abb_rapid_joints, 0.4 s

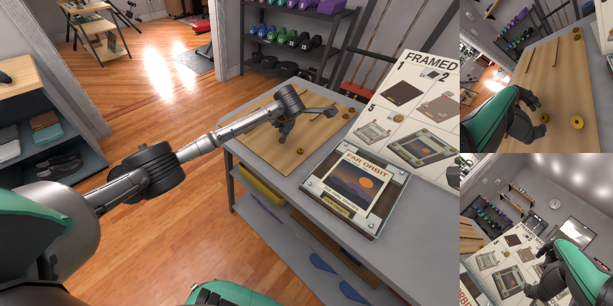R joints -2 48 6 134 4 -51 42, 527 -321 1012, 66 -13 -74, 74 -4 67, 39, tips 15 10 124, 15 84 125, 6 44 74, -10 40 66, -21 39 60. L joints 59 11 -54 74 16 -78 54, 631 28 845, 0 0 -100, -99 -12 0, 34, tips 15 -23 124, 23 -71 126, 6 -71 125, -10 -40 67, -21 -39 60. Torso joints 246. Base. Head 19 42. Camera 130 28 1296, 61 25 -75, 33 -94 -4
T_ROB_R: MoveAbsJ [-1.9,48.3,6.3,134.3,3.8,-51.4,42.3], vmax, fine, tool0;
T_ROB_R: g_MoveTo 39.3;
T_ROB_R: Set_thumb [14.8,9.6,124.0];
T_ROB_R: Set_index [15.1,84.1,125.2];
T_ROB_R: Set_middle [6.4,43.7,74.4];
T_ROB_R: Set_ring [-10.0,40.0,65.9];
T_ROB_R: Set_little [-21.2,38.9,59.7];
T_ROB_L: MoveAbsJ [59.0,10.8,-54.0,73.9,16.4,-78.0,53.6], vmax, fine, tool0;
T_ROB_L: g_MoveTo 33.8;
T_ROB_L: Set_thumb [14.7,-22.5,124.2];
T_ROB_L: Set_index [23.4,-71.4,125.5];
T_ROB_L: Set_middle [6.4,-71.2,125.4];
T_ROB_L: Set_ring [-9.6,-40.5,66.6];
T_ROB_L: Set_little [-21.3,-38.9,59.8];
Set_torso [246.5];
Set_base [0.0,0.0,0.0];
Set_head [19.5,42.3];

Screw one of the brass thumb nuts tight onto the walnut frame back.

T_ROB_R: MoveAbsJ [-1.9,48.2,6.2,134.1,3.7,-51.3,42.3], vmax, fine, tool0;
T_ROB_R: Set_thumb [14.9,9.2,124.0];
T_ROB_R: Set_index [15.1,84.3,125.2];
T_ROB_R: Set_middle [6.5,43.7,74.5];
T_ROB_R: Set_ring [-10.0,39.9,65.6];
T_ROB_R: Set_little [-20.9,38.8,59.6];
T_ROB_L: MoveAbsJ [57.9,10.8,-56.0,71.5,15.9,-74.6,54.9], vmax, fine, tool0;
T_ROB_L: g_MoveTo 34.0;
T_ROB_L: Set_thumb [14.6,-22.6,124.3];
T_ROB_L: Set_index [23.3,-70.8,125.7];
T_ROB_L: Set_middle [6.3,-71.8,125.2];
T_ROB_L: Set_ring [-9.7,-40.5,66.7];
T_ROB_L: Set_little [-20.9,-38.9,59.0];
Set_torso [247.4];
Set_base [-0.1,-0.1,0.0];
Set_head [19.5,42.2];
